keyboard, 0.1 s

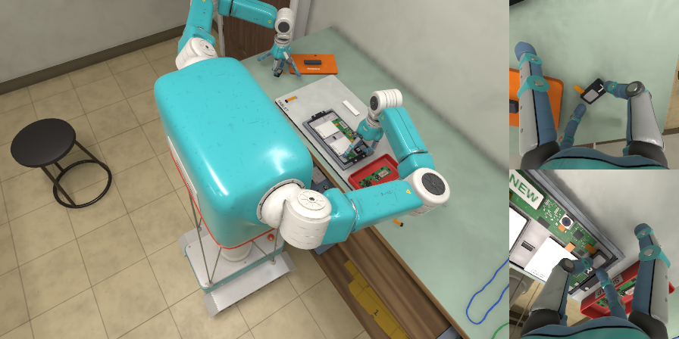R 398 841 615, 1 100 -1, 52 -2 -85, 10, tips 0 -11 123, 75 0 122, 0 13 124, -76 0 121. L 127 863 1028, 0 100 0, -47 0 -88, 40, tips 0 27 123, 92 0 112, 0 -27 123, -95 0 109. Base. Camera 889, 2 85 52, 100 -3 0

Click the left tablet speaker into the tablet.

R> f3 x10 L> a1 f2 x6 thumb 0 -4 0 middle 0 4 0
